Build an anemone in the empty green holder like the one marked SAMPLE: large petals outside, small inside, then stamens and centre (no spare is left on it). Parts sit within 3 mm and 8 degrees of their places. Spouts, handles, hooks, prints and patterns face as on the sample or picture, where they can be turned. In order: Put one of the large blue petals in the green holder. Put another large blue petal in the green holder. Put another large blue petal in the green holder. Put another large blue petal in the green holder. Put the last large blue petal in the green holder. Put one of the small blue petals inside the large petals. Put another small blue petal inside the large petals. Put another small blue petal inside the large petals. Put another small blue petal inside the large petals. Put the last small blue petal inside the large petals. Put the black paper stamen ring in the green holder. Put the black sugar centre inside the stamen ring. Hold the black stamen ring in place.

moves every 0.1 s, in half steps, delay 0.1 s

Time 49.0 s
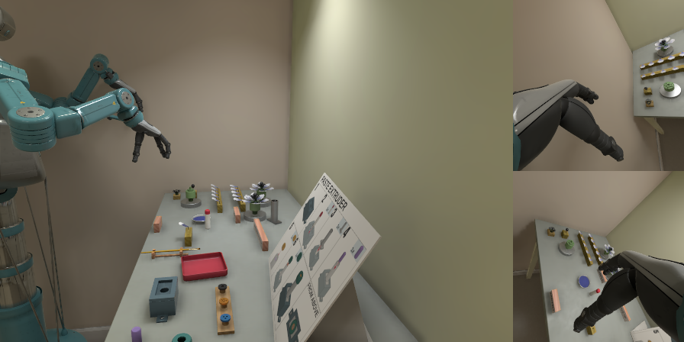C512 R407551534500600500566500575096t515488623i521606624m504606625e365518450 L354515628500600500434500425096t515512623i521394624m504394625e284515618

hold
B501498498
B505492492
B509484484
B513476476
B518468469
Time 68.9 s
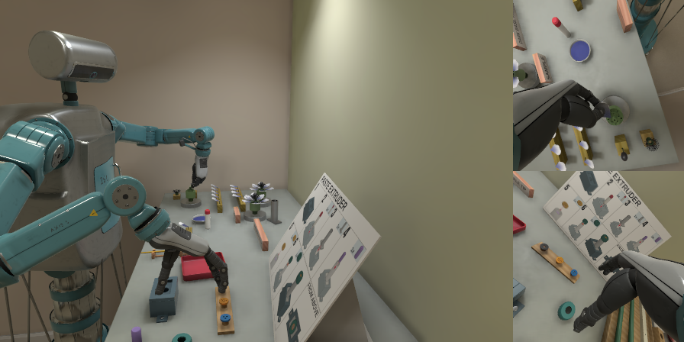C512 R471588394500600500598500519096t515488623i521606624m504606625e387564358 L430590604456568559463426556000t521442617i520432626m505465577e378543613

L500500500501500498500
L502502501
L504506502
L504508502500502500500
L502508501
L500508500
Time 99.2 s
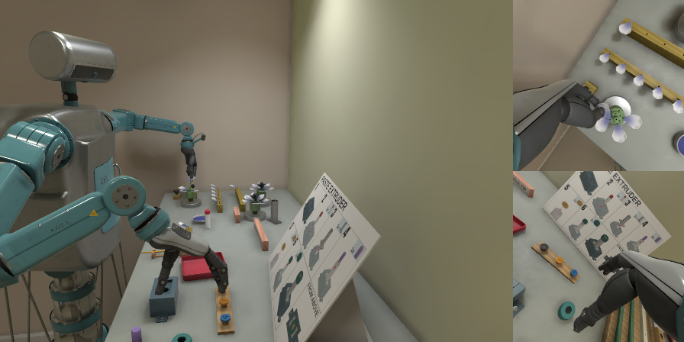C512 R471588394500600500598500519096t515488623i521606624m504606625e387564358 L422590619500570429496429430000t521442617i521433626m505465577e351525616

hold
hold
L501504503501498498500
L503508504501494498500
L502508501
L500508500
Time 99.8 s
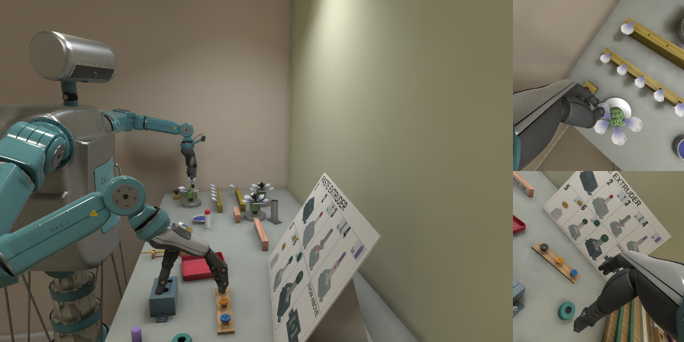C512 R471588394500600500598500519096t515488623i521606624m504606625e387564358 L422591619502570429497429429000t521442617i521433626m505465577e351525616

L498508499
L498508499
L500514500
L500520500
L500524500
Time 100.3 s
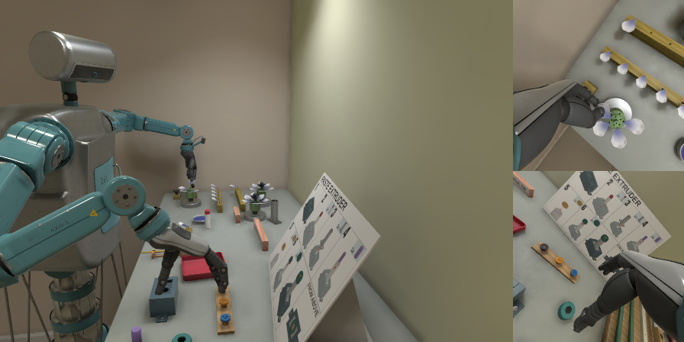C512 R471588394500600500598500519096t515488623i521606624m504606625e387564358 L422594619502571429497429429000t521442617i521433626m505465577e351525616

L500524500
L500518500
L502512501
hold
hold
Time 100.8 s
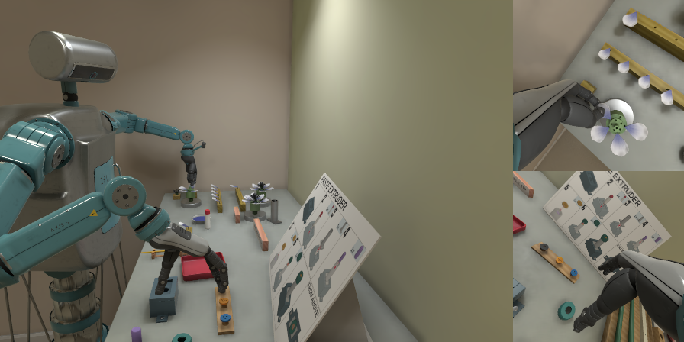C512 R471588394500600500598500519096t515488623i521606624m504606625e387564358 L422599619502570429497429430000t521442617i521433626m505465577e352527617

hold
Lt500511506i500496500
Lt501513506i499497500
Lt501513505
Lt500506502i500496500
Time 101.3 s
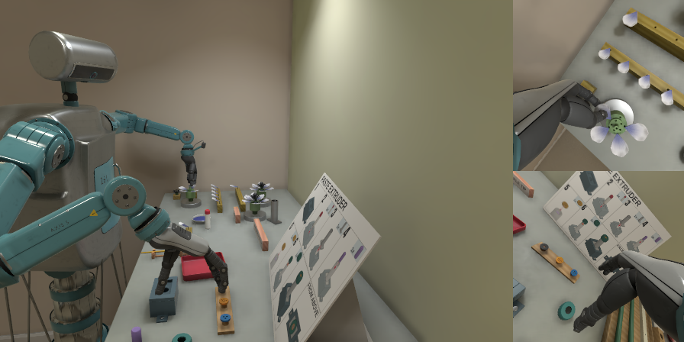C512 R471588394500600500598500519096t515488623i521606624m504606625e387564358 L422599619502571429497429429000t522451622i520430626m505465577e352527617

Lt498499500
Lt498497499i501496500
Lt498497498i501496500
hold
hold
hold
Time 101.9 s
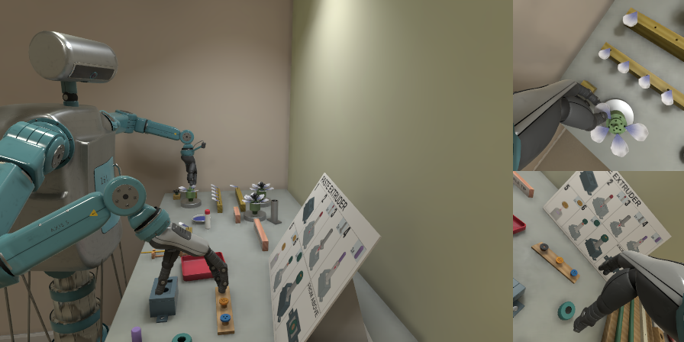C512 R471588394500600500598500519096t515488623i521606624m504606625e387564358 L422599619502571429497429429000t520452621i521424626m505465577e352527617

hold
L500498504
L500498513
L500494522
L499488529
L501474525
L501462516500498500500
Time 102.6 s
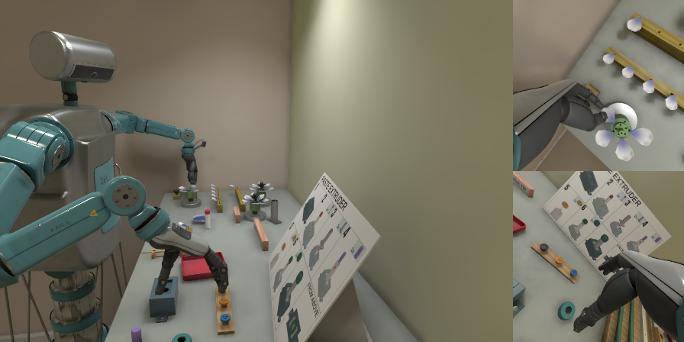C512 R471588394500600500598500519096t515488623i521606624m504606625e387564358 L422597624502570429497429430000t520452621i521424626m505465577e353527617

L508468511500490500500
L517480511499478502500
L533488519499458502500
L548492524497440501500
L561496530496422500500
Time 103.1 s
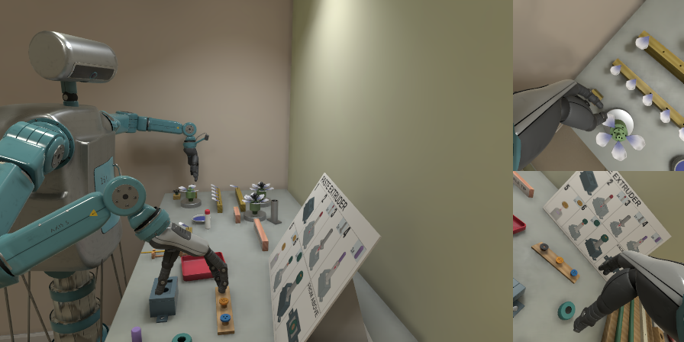C512 R471588394500600500598500519096t515488623i521606624m504606625e387564358 L427590628514570430510429430000t520452621i521424626m505465577e355528617

L569500532496412500500
L574500532497408501500
L574500530497408501500e546514496
L575502528496408498500
L575504528497408496500
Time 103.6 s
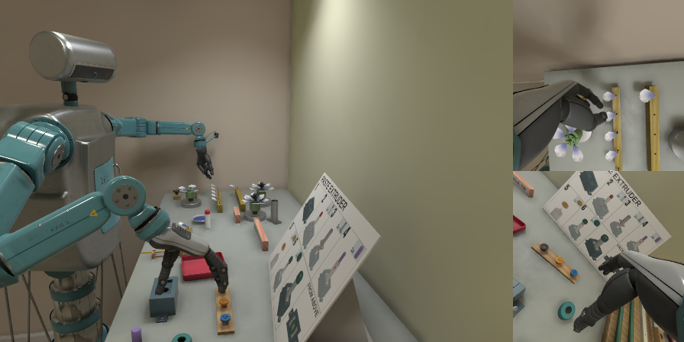C512 R471588394500600500598500519096t515488623i521606624m504606625e387564358 L447590637560568458556427461000t520452621i521424626m505465577e366533616

L568522525497418496500
L559538520499430497500
L539550515498452499500
L522554509500472500500
L513546504500486500500
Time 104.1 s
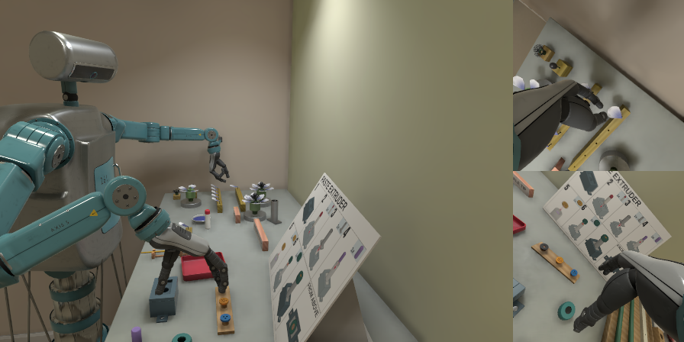C512 R471588394500600500598500519096t515488623i521606624m504606625e387564358 L464597645575566504566425506000t520452621i521424626m505465577e381539613

L514532503
L520520501
L526512502
L523506503
L519502503
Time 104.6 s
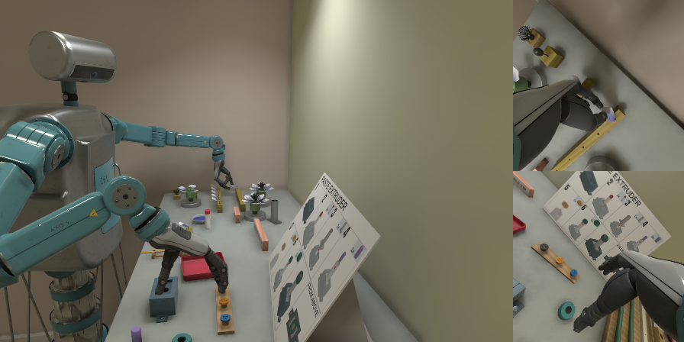C512 R471588394500600500598500519096t515488623i521606624m504606625e387564358 L469605646575566508565425510000t520452621i521424626m505465577e388543610

hold
hold
hold
Lt502489494i500504500
hold
Li500504500
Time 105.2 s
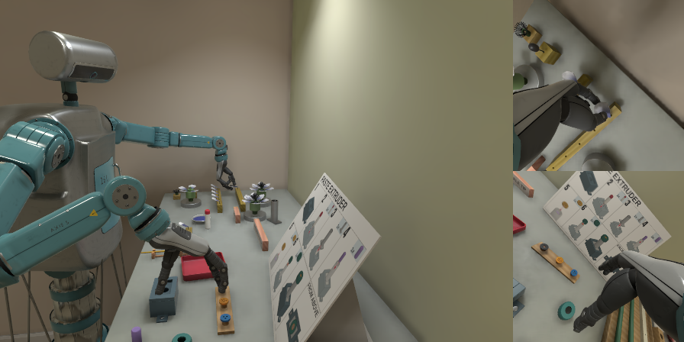C512 R471588394500600500598500519096t515488623i521606624m504606625e387564358 L471605646575566508565425510000t520450620i521424626m505465577e392543608

Li500504500
Li500505500
hold
hold
Li500504499
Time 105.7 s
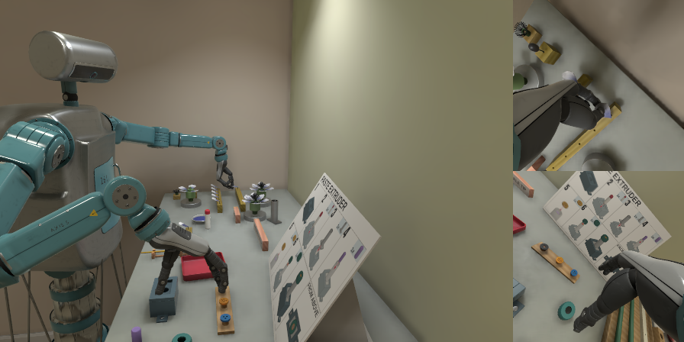C512 R471588394500600500598500519096t515488623i521606624m504606625e387564358 L471605646575566508565425510000t522442616i521431626m505465577e392543608

Lt500497499i500505498
Lt500495499i500506499
Li499506499
Li499504500
L502498501t500498499i499505499
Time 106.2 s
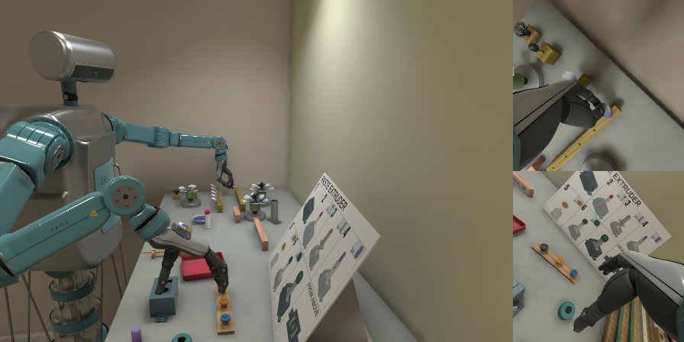C512 R471588394500600500598500519096t515488623i521606624m504606625e387564358 L471605646575566508565425510000t522441617i521432626m505465577e392543608

L502494501
L502490501
L500476500
L500466500
L500462500
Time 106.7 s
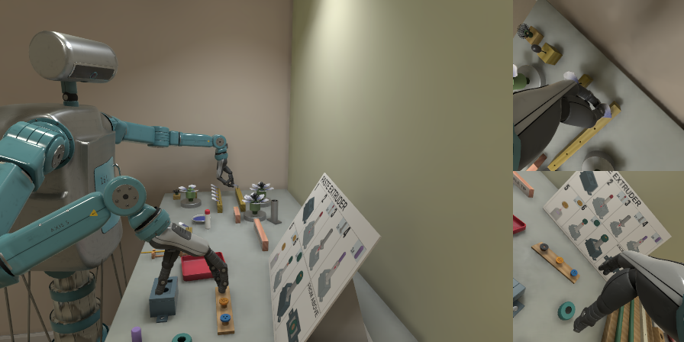C512 R471588394500600500598500519096t515488623i521606624m504606625e387564358 L472602646575566508565425510000t522442617i520432626m505465577e391542609

L500466500
L500480500
hold
hold
L497488496500508500500
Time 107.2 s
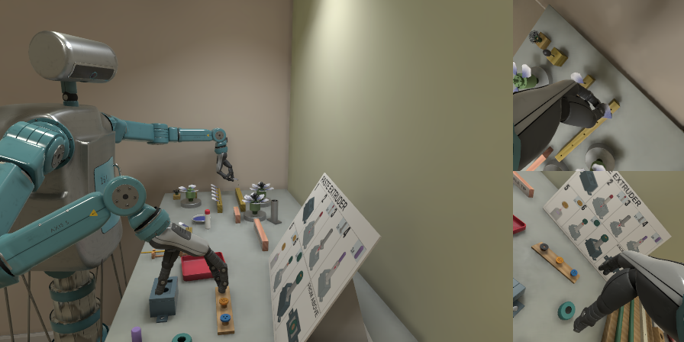C512 R471588394500600500598500519096t515488623i521606624m504606625e387564358 L471596646575566508565425510000t522442617i520432626m505465577e390540610

L490474493500520500500
L480456490503540499500
L473446487503556499500
L466456483502572501500
L465474481502582501500
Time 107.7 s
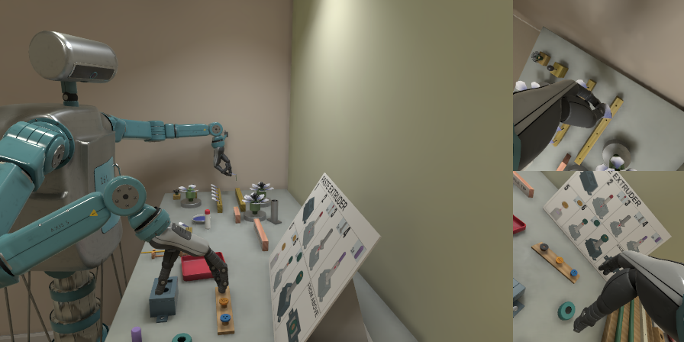C512 R471588394500600500598500519096t515488623i521606624m504606625e387564358 L468587643574566489565425491000t522442617i520432626m505465577e385537612

L467488477502588501500
L465496476503588499500
L466500474503588499500
L468502475503588499500
L469500473501590498500
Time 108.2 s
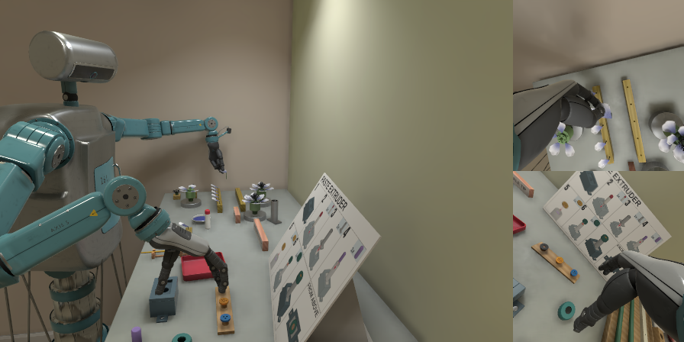C512 R471588394500600500598500519096t515488623i521606624m504606625e387564358 L457584635545567441539426445000t522442617i520432626m505465577e381535614

L469500472501590498500
L469500469501588498500
L469500467501588498500
L469500467501588498500
L468500464501588498500
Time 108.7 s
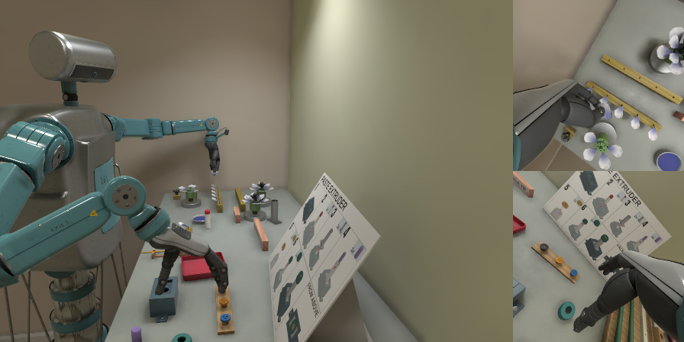C512 R471588394500600500598500519096t515488623i521606624m504606625e387564358 L447584627489568427485426434000t522442617i520432626m505465577e383535613

L467500464499588497500
L467500464498586499500
L468500466498582499500
L471504468498574499500
L477514473498556499500
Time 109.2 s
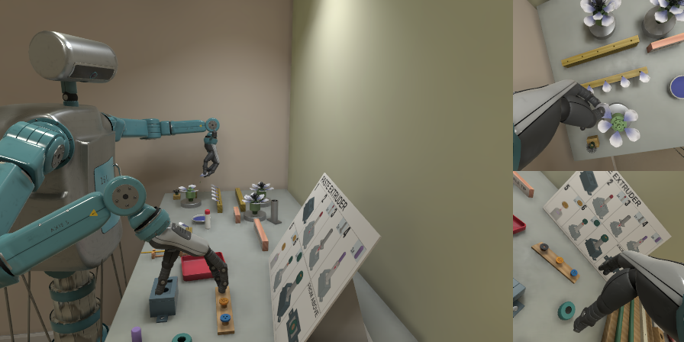C512 R471588394500600500598500519096t515488623i521606624m504606625e387564358 L436584619441568457441427465000t522442617i520432626m505465577e380535614

L484524483498536499500
L493526492498518499500
L497524496
L500514500500502500500
L500504500
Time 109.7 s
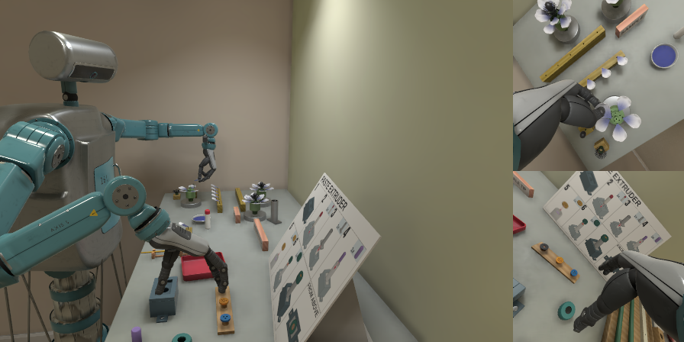C512 R471588394500600500598500519096t515488623i521606624m504606625e387564358 L432589615431569476433427486000t522442617i520432626m505465577e378536614

hold
hold
L502504501500498500500
L502508501
L502508501
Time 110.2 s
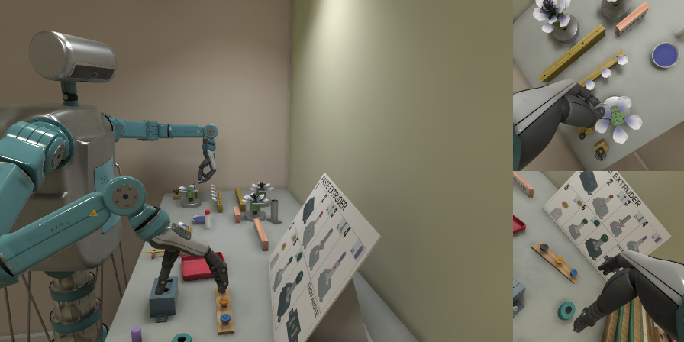C512 R471588394500600500598500519096t515488623i521606624m504606625e387564358 L432590615431569476433427485000t522442617i520432626m505465577e378537614

L499506502
L499508502
L499510502
L500514500
L501520498
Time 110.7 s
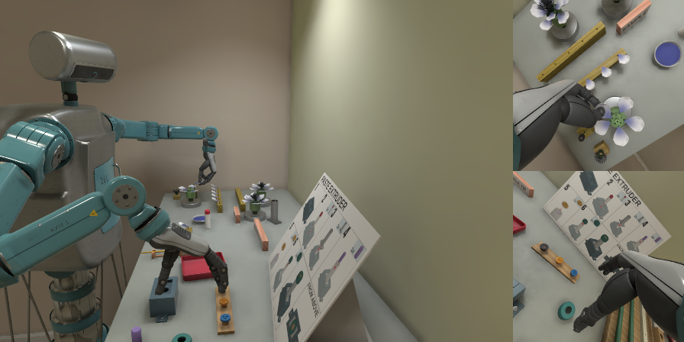C512 R471588394500600500598500519096t515488623i521606624m504606625e387564358 L432593616431569476433427485000t522442617i520432626m505465577e378537614

L501522498
L500522500
L500518500
L500512500
L500506500
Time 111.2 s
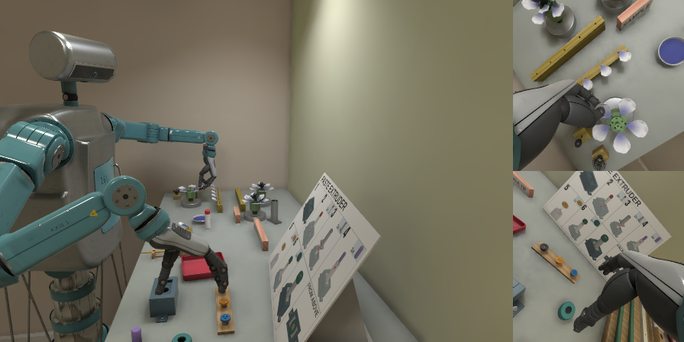C512 R471588394500600500598500519096t515488623i521606624m504606625e387564358 L432598615431568476433427485000t522442617i520432626m505465577e379539614

hold
hold
hold
Lt499511506i500496500
Lt500512506i499497500
Lt500513505
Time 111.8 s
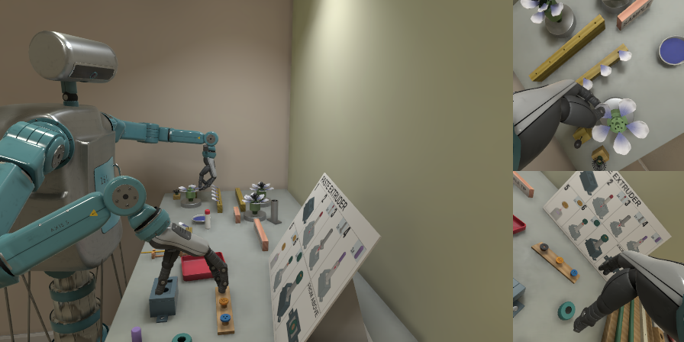C512 R471588394500600500598500519096t515488623i521606624m504606625e387564358 L432598615431569476433427485000t522443618i520432626m505465577e379539614

Lt499507502i500497500
Lt499500500i501496500
Lt499497499
Li501496500
Lt499498499
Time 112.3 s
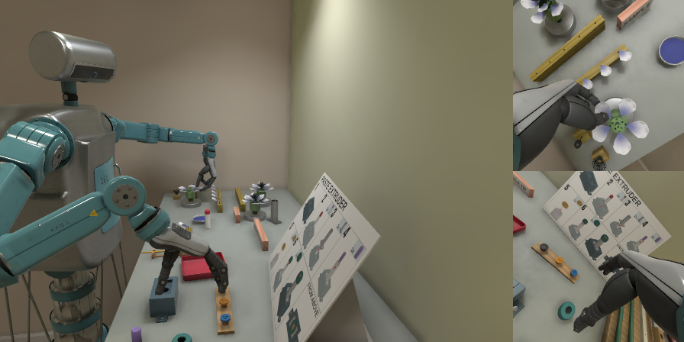C512 R471588394500600500598500519096t515488623i521606624m504606625e387564358 L432598615431569476433427485000t521453622i521426626m505465577e379539614

Lt499499499
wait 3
L506498501
L513498504
L523494507
L529488510
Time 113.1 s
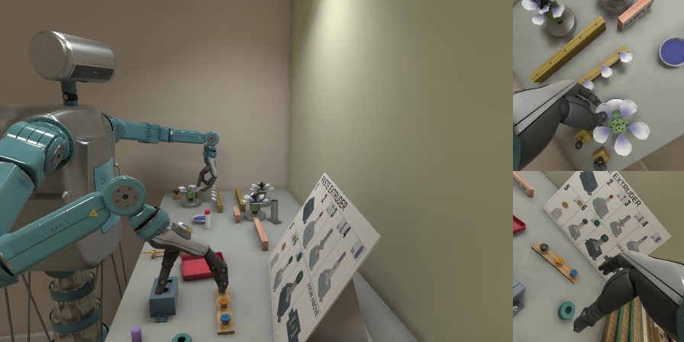C512 R471588394500600500598500519096t515488623i521606624m504606625e387564358 L433598616431568476433427485000t520451621i521424626m505465577e380539613

L523476507
L516462503500498500500
L506460501500494500500
L504464497500484500500
L504476491503466499500
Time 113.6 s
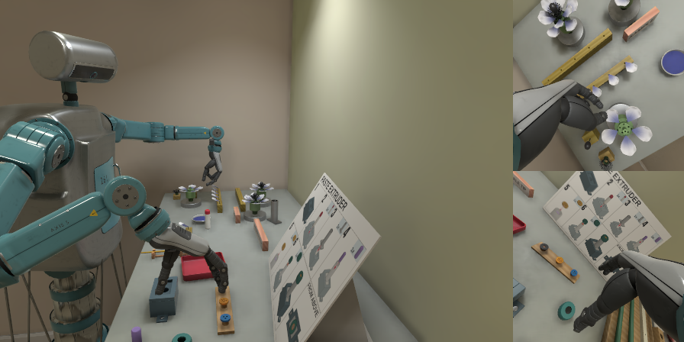C512 R471588394500600500598500519096t515488623i521606624m504606625e387564358 L439591617432569475433427484000t520451621i521424626m505465577e385538612

L507488486505448498500
L507496481507432499500
L509498478509420500500e471488510
L508500475510414503500
L507500472509412504500
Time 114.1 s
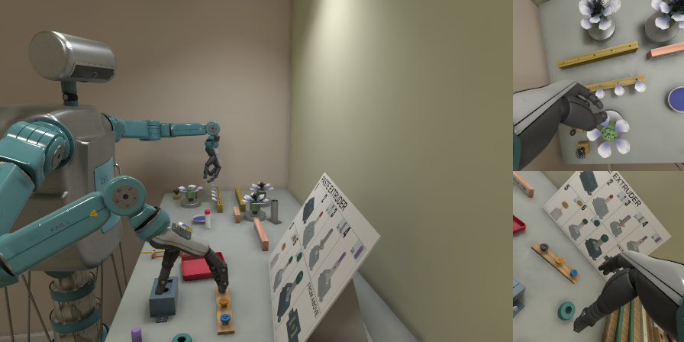C512 R471588394500600500598500519096t515488623i521606624m504606625e387564358 L441588612452571448450430449000t520451621i521424626m505465577e380536614

L507500472506412505500
L507500472506412505500
L508498470505412507500
L509498469505412509500
L510500467505412509500
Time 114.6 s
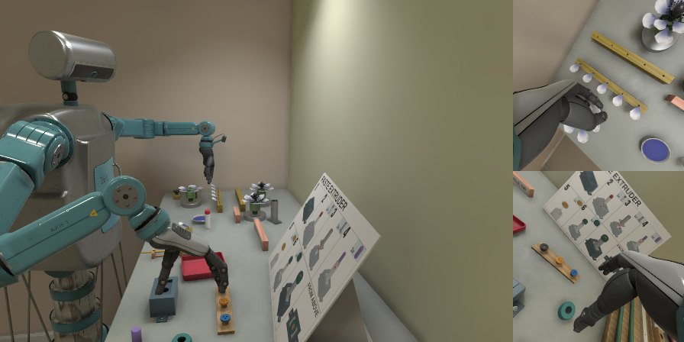C512 R471588394500600500598500519096t515488623i521606624m504606625e387564358 L445587604499574433507433426000t520451621i521424626m505465577e373535615

L508500466503412508500
L508500466500412509500
L511500465497412510500
L511502463497414510500
L511506465496418509500
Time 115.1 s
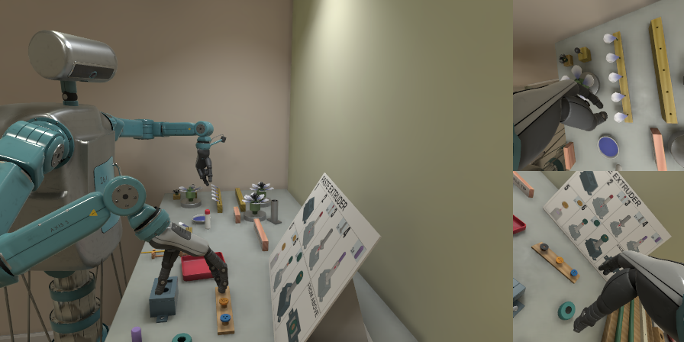C512 R471588394500600500598500519096t515488623i521606624m504606625e387564358 L449587595542577452564437455000t520451621i521424626m505465577e374535615

L510522471495432506500
L508538479496448504500e508510497
L504550488498468504500e505508498
L503552495499484502500
L506544496
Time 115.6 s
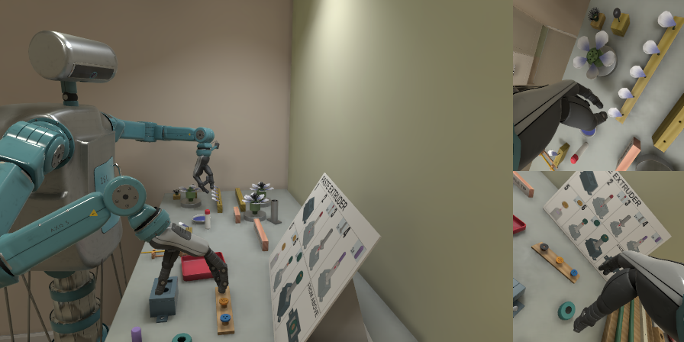C512 R471588394500600500598500519096t515488623i521606624m504606625e387564358 L452595589557579478581441498000t520451621i521424626m505465577e377538614

L510534498
L517524497
L522518495
L521512495
L516506495
